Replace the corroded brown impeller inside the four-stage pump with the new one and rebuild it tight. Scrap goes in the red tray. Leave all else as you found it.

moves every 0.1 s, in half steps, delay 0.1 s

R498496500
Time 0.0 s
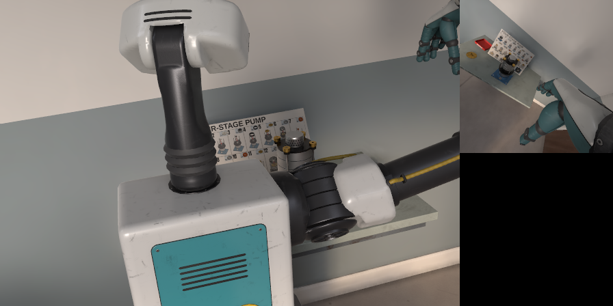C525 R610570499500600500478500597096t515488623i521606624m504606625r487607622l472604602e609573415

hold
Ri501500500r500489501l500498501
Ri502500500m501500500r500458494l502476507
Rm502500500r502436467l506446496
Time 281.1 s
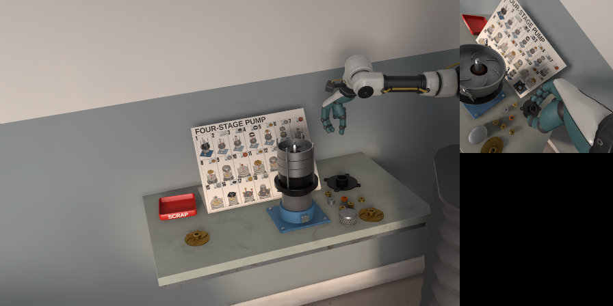C525 R575644604508599488447514584031t515524624i524569626m507570626r490540566l479539559e662609570

R427460486496508497500
R413472485496508497500
R395484484496510497500
R383494481496510497500
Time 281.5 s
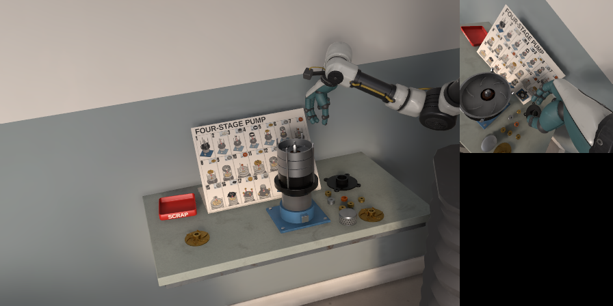C525 R559638602508598484453518586031t515524624i524569626m507570626r490540566l479539559e631623557

R381498481498508498500
R398502482498508498500
R427508486
R461512492
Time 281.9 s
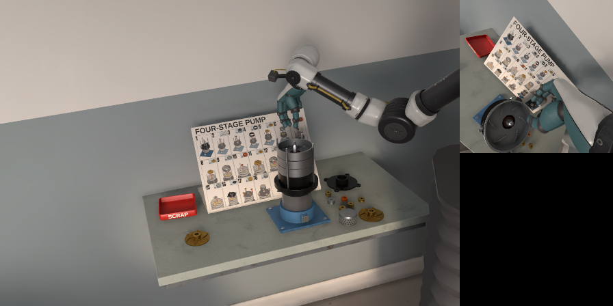C525 R538639598509598482457521588031t515524624i524569626m507570626r490540566l479539559e605620545

R486508497502502500500
hold
hold
hold
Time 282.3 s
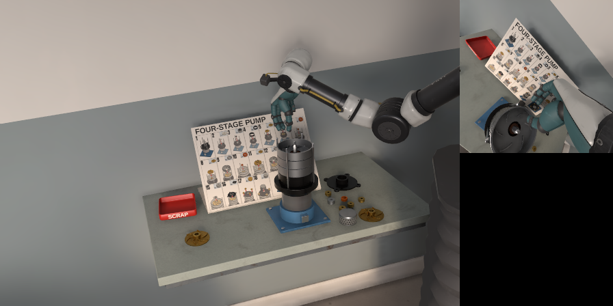C525 R536640598509598482458520589031t515524624i524569626m507570626r490540566l479539559e603620544

hold
hold
R503496496
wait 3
Rt500505500i500494500m500494500
hold
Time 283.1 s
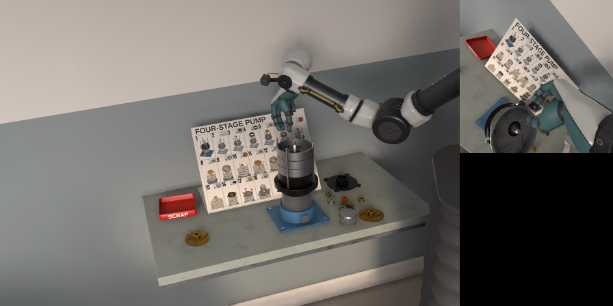C525 R536640598509598482458520589029t515524624i524568626m507569626r490540566l479539559e604620544

Rt500505500i500494500m500494500
Ri500498499m500498499
Rt501506499i499497499m499497499r500501499l500500499
Rt500501500i500499500m500498500r500501500l501500500
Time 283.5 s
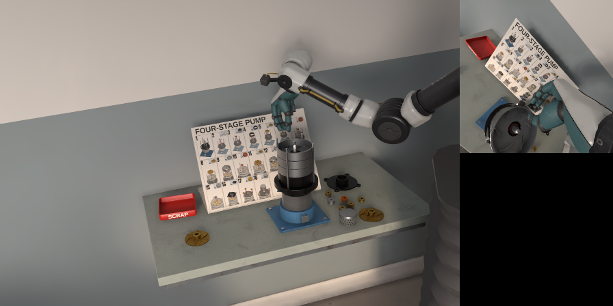C525 R536640598509598482458520589018t515530624i524562625m506563625r490540566l478539559e604620544

R502504498t501504499i500497500m500497500r500500499l500500499
R502520498t500499500i500502500m500501500r500500501l500500501
R504538499i500501500m500501500
R502550498
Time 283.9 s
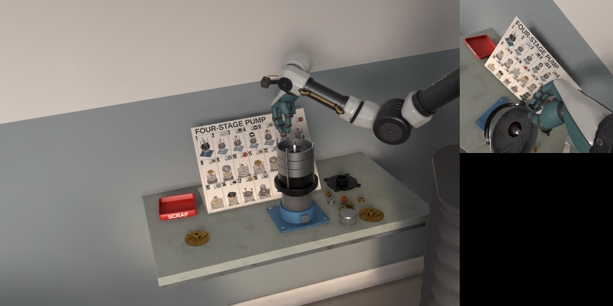C525 R536644599509598482458520589016t515532624i523562625m506562625r490540566l478539560e605621543

R503552496
R501544496
R503528496
R502512498
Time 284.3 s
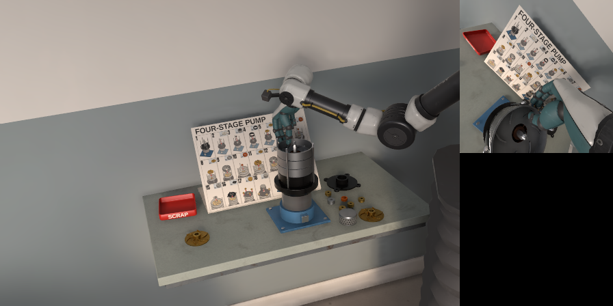C525 R537654599509598482458520589016t515531624i524563625m506563625r490540566l478539560e607624542

hold
R500496498
hold
Rt500504500i500496500m500495500
hold
Rt500499500i500495500m500495500
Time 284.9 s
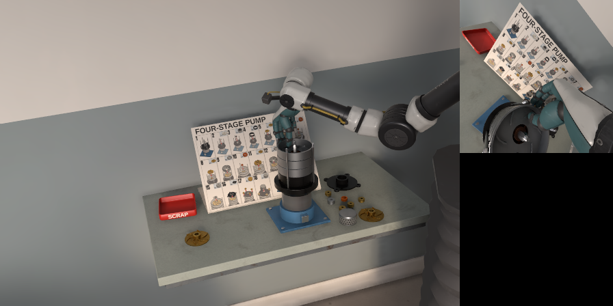C525 R537654599509598482458520589014t515531624i524561625m506560625r490540566l478539560e607624542

Rt500499500i500495500m500495500
Ri500495500m500495500
Ri500495500m500495500
Ri500495500m500495500
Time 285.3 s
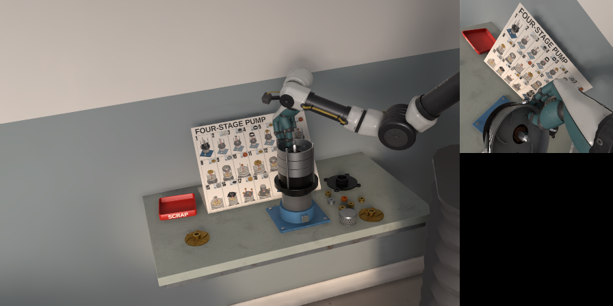C525 R537654599509598482458520589009t515530624i524555625m506554626r490540566l478539560e607624542

Rt502517495i498493497m499493496r500500499l501500499
Rt504535485i496486492m498485490r500500497l501500497
Rt507543478i495482490m498482487
Rt510541476i496481489m498481487r500500497
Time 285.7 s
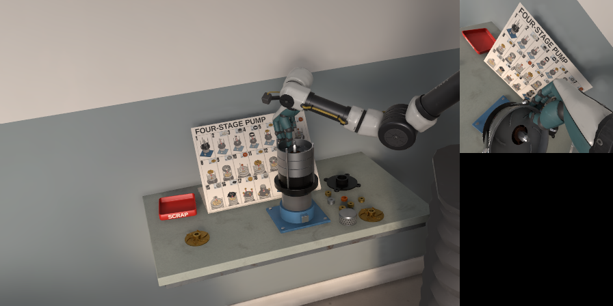C525 R537654599509598482458520589000t511537623i522550624m507550624r490540564l479539558e607624542

Rt511538477r500500497l501500497
Rt510532483i496486492m498484490
R501484496t510528487i497488494m499486492r500500497
R501470496r500500497l500500498
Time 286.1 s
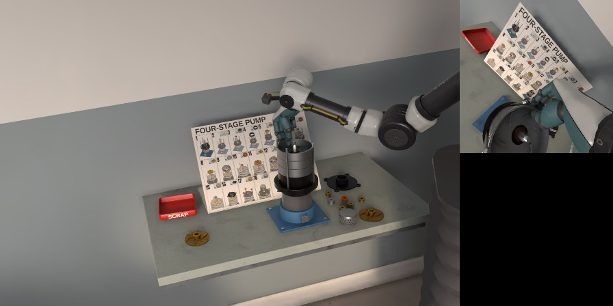C525 R537654599509598482458520589000t511538623i524549623m506550624r490540561l479539555e607624541

R500450498t510528486l500500498
R503434496t511532482i498485492m499484489r500501497l500500498
R503430496t510536479i498483491m499481488l500501498
R503438496t509540475i498482490m499480486
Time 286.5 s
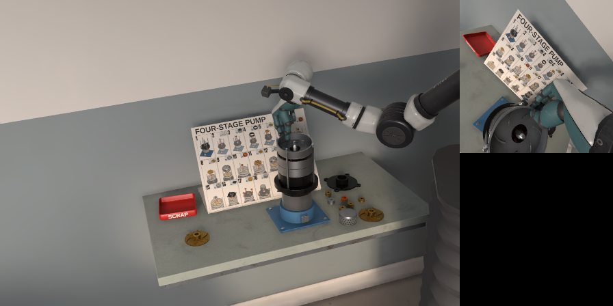C525 R537645599509598483458519589000t514537623i521549623m506551624r491540558l479539553e605621543

R501458496r499501499
R502478498i496483490l500501499
Rr499501499
R502494498498500500500
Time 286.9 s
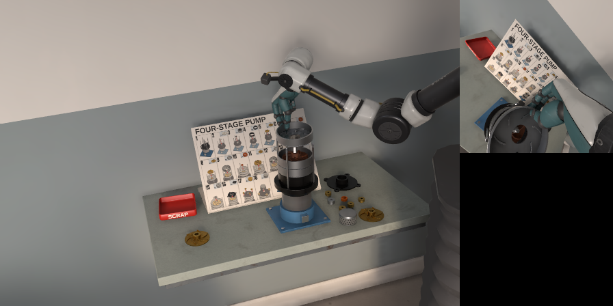C525 R537639599509598483458519589000t514538623i522549623m506550624r490541557l479541551e604620544

hold
Ri496484491r500502499l500501500
R503486496
R509470498
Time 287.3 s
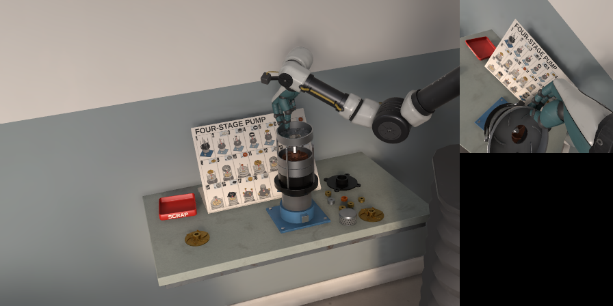C525 R537639599509598482458520589000t514538623i523549623m506550624r490543556l478542551e604620544

R530460502
R568468507498498500500
R605488514
R629506519
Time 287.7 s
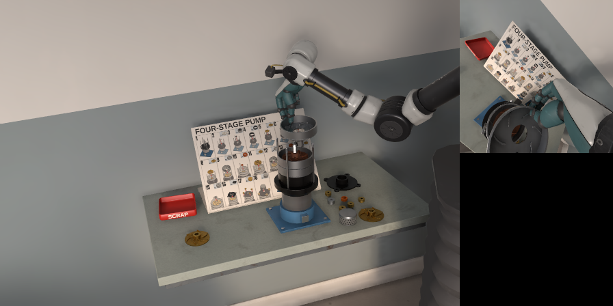C525 R545634600509598482458520588000t514538623i523549623m506550624r490543556l478542551e614621551

R631520517496498499500
R622536513496498497500
R606550510496498497500
R594570508496498497500
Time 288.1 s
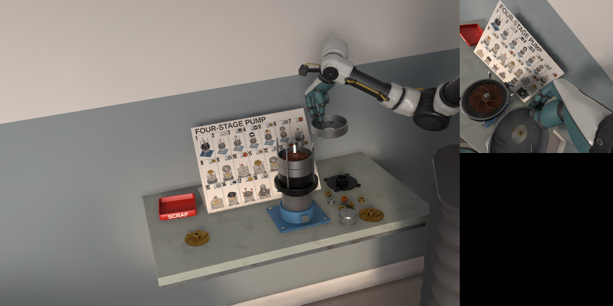C525 R569640603509598481457521588000t514538623i523549623m506550624r490543556l478542551e649617565

R586584507494498497500
R582596508
R580604509496498499500
R578606509496498499500
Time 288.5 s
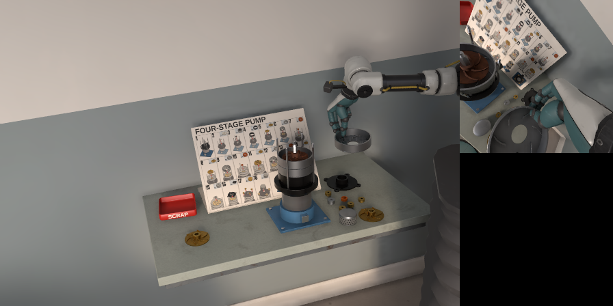C525 R586658605511597480456523587000t514538623i523549623m506550624r490543556l478542551e673598573

R578606509
R580606509496500497500
R580606509496498497500
R580604509
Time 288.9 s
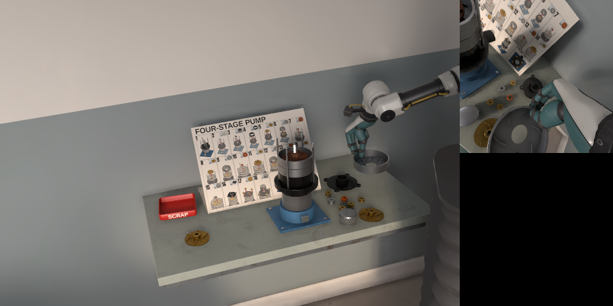C525 R602679607512597477455525586000t514538623i523549623m506550624r490543556l478542551e680601568

R576604509498498500500
R564598506
R548590503498498498500t507540474i496485491
R528572501498500498500
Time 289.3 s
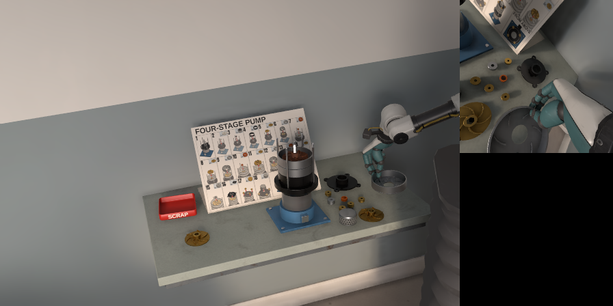C525 R616700609512596476454526585000t514538623i523549623m506550624r490543556l478542551e683613558

R508552500
R498532500498500500500i496486492
R496518499
R498506498
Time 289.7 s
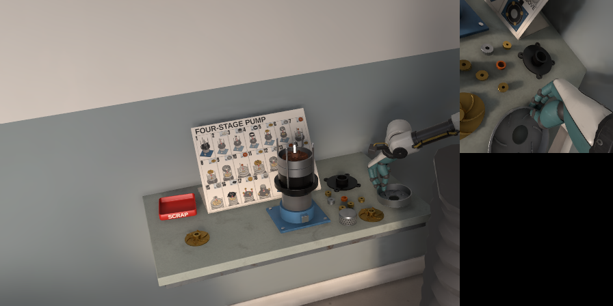C525 R618711609513596475454528585000t514538623i523549623m506551624r490543556l478542551e679621553

hold
hold
R500496498t506532483i497489495m499484490
R500496498502500498500t502512496i499496498m500494497
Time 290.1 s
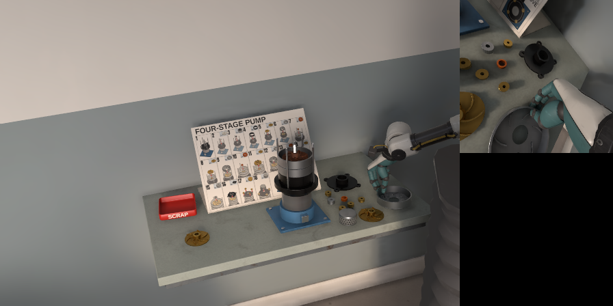C525 R618711609512596475454528584000t514538623i522549623m506551624r490543556l478542551e679621553

Rt500499500i501501500m500501500
R498492498504500501500t500497500i501503500m500503500
R498476498504500503500t500495500i501505500m500506500
R496456497506500503500t501485500i501518501m500519500r500498504l501498504
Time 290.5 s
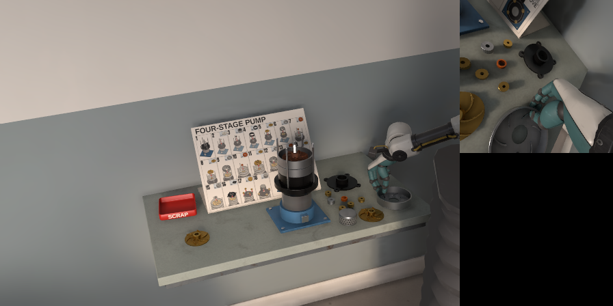C525 R618710609512597478454525585003t513535623i522552623m506554624r490543556l478542551e680620553

R483430495506500503500t501486501i501517502m500517501r500499503l500499503
R468410488506502503500t501491501m500512501r500498507l501498506
R445394481506502503500t501498501i500505501r500499504l500499503
R430388474506500503500r500500504l500500503
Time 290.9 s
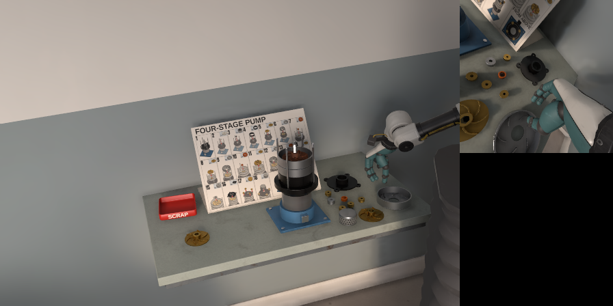C525 R613695608509598482454521587032t515522624i523569625m506570625r490541562l478540556e685608561

R420386472507500503500i500501500r500500502l500500502
R422388473507500503500r500500502
R422388473507502503500i500501500
R422386473507502503500r500500502l501500501
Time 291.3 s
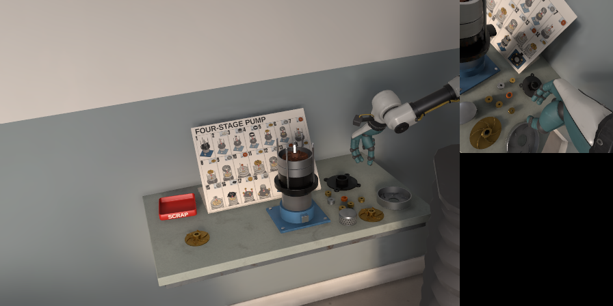C525 R597673603507599487454515588032t515523624i523570625m506570625r490541564l478540558e681593572

R422386473507502503500r500499501
R422388473507500503500r500499501
R424396473507500503500r500499501l500499501
R428404474506500503500
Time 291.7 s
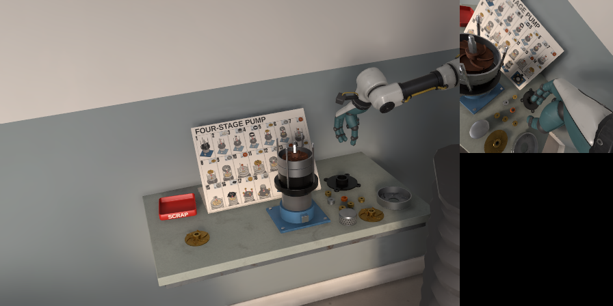C525 R582651598504600492455509589032t515523624i523570625m506570625r490540566l479539559e673601571

R427420476506500503500
R423432475506500503500
R418444472506502503500
R410456468506502501500
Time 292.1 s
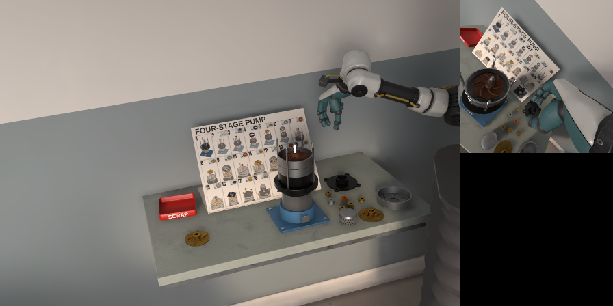C525 R568637594501600496455504589032t515523624i523570625m506570625r490540566l478539560e648625557

R399466464
R392484461504500501500
R393500463506500501500
R420522470
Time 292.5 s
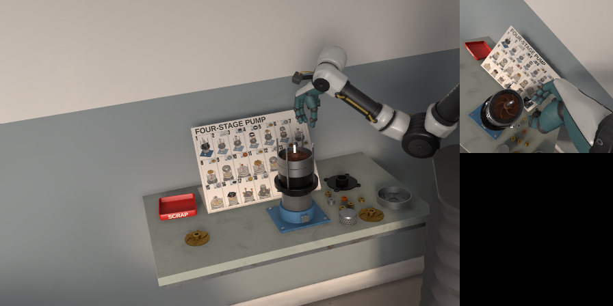C525 R548634587501600498455502589032t515523624i523570625m506570625r490540566l478539560e617632538

R460536484504502503500
R493536495
R504520499502500502500
hold
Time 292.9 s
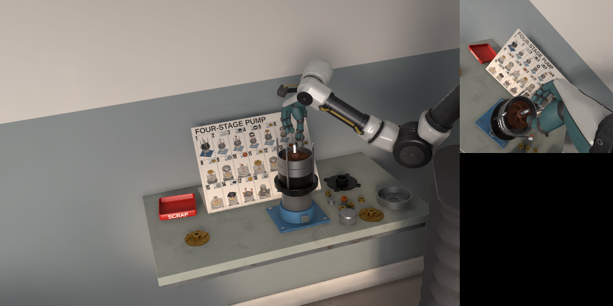C525 R542640586500600500456500590032t515523624i523570625m506570625r490540566l478539560e614633532

R500496498
hold
hold
hold
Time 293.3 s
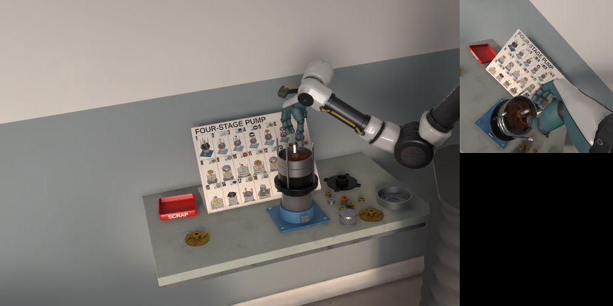C525 R542640586500600500455500590032t515523624i523570625m506570625r490540566l478539560e614633532

R502510498
R502524498500498500500
R503538496
R501544496
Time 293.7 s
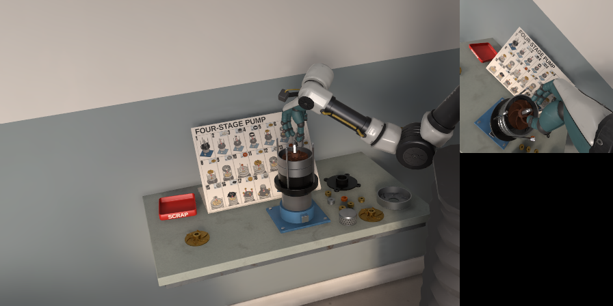C525 R542645586500600500455500589032t515523624i523570625m506570625r490540566l478539560e616634531

R501548496
R500546498
R500536498
R502526498
